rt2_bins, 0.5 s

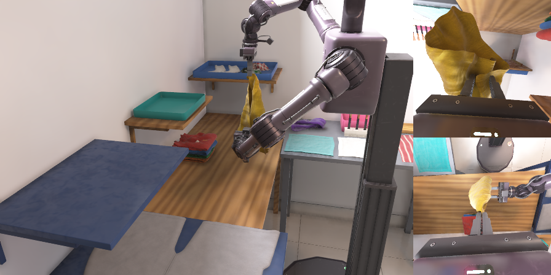R 447 -196 1268, 0 0 -100, -5 100 0, 2. L 435 -173 1000, -1 -100 1, 100 -1 0, 33. Base. Camera 166 1374 1624, 28 -88 -39, -96 -29 -3

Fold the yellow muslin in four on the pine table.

0 128 128 128 128 128 128 255 131 124 129 128 127 128 227 128 128 128
